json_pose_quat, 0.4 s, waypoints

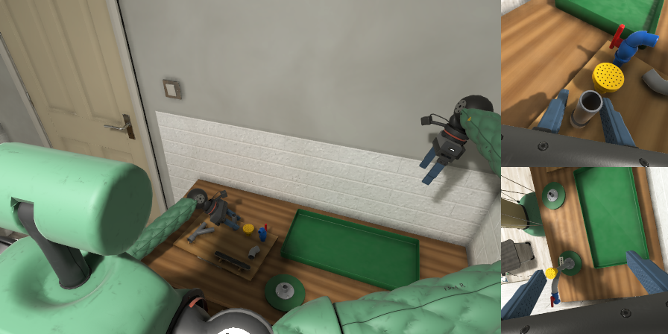R 785 -584 1246, -17 32 -93, 98 -6 -20, 110. L 801 55 813, 20 -74 -64, -96 -26 0, 44. Camera -123 -344 1854, 76 27 -59, 32 -95 -2
{"right": {"position": [0.785, -0.584, 1.246], "rotation": [0.177, -0.728, -0.661, -0.046], "gripper": 0.110}, "left": {"position": [0.801, 0.055, 0.813], "rotation": [0.257, 0.720, -0.550, 0.336], "gripper": 0.044}}

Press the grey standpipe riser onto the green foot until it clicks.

{"right": {"position": [0.784, -0.584, 1.247]}, "left": {"position": [0.801, 0.052, 0.810], "gripper": 0.000}}
